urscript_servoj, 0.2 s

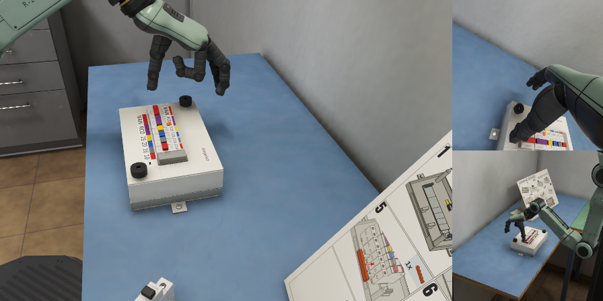R joints 54 -2 123 -5 -84 7, 351 -370 111, 0 0 -100, 47 -88 0, 113, tips 20 -9 148, 31 122 150, 8 124 150, -13 48 80. Torso joints 741. Base. Camera -196 -732 451, 71 35 -61, 46 -89 3
servoj([0.9437, -0.0412, 2.1537, -0.0851, -1.4691, 0.1193])
rq_move(4)
set_thumb([0.020, -0.009, 0.148])
set_index([0.031, 0.122, 0.150])
set_middle([0.008, 0.124, 0.150])
set_ring([-0.013, 0.048, 0.080])
set_torso([0.741])
set_base([0.000, 0.000, 0.0000])

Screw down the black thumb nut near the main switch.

servoj([1.0300, -0.0295, 2.1433, 0.1067, -1.4738, -0.1539])
rq_move(45)
set_thumb([0.020, 0.002, 0.149])
set_index([0.031, 0.113, 0.150])
set_middle([0.008, 0.115, 0.150])
set_ring([-0.013, 0.049, 0.079])
set_base([0.000, 0.000, -0.0005])
